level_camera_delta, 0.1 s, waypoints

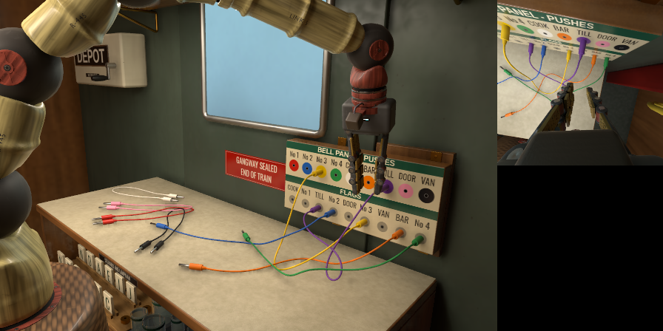R 253 237 774, 13 98 18, 85 -2 -53, 28. Base. Camera 486, 0 25 97, 100 -1 0

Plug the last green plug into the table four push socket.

R422479549500474501500 B500500500
